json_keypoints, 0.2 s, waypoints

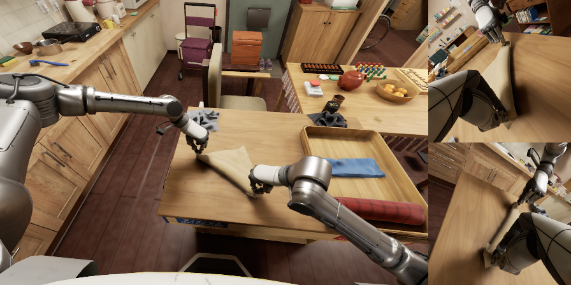R 408 -130 37, 0 0 -100, 51 86 0, 0, tips 17 42 134, 19 54 135, 7 49 67, -11 47 60. L 570 102 38, 0 0 -100, 21 98 0, 0, tips 17 -42 134, 18 -56 136, 7 -48 68, -11 -47 60. Base. Camera 131 5 638, 63 4 -78, 7 -100 0
{"right": {"points": [408.2, -130.8, 157.4, 403.0, -139.1, 37.3, 413.2, -121.9, 37.4], "thumb": [17.1, 41.5, 134.1], "index": [18.7, 53.6, 135.1], "middle": [7.1, 48.7, 67.5], "ring": [-10.7, 47.1, 60.0]}, "left": {"points": [570.8, 101.7, 157.5, 572.5, 111.4, 37.5, 568.3, 91.8, 37.5], "thumb": [17.0, -41.5, 134.3], "index": [17.9, -56.0, 135.5], "middle": [7.1, -48.3, 68.0], "ring": [-10.8, -46.9, 60.2]}, "base": [0.0, 0.0, 0.000]}

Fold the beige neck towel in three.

{"right": {"points": [408.2, -130.9, 157.3, 402.9, -139.1, 37.3, 413.1, -121.9, 37.3], "thumb": [19.1, 66.5, 122.1], "index": [22.7, 29.6, 122.1], "middle": [7.1, 47.7, 70.5], "ring": [-10.7, 45.1, 62.0]}, "left": {"points": [570.8, 101.7, 157.5, 572.5, 111.6, 37.5, 568.3, 91.9, 37.5], "thumb": [21.9, -79.7, 114.5], "index": [26.1, -19.4, 113.6], "middle": [7.1, -48.1, 67.7], "ring": [-10.8, -47.0, 60.2]}, "base": [0.0, -0.1, 0.000]}
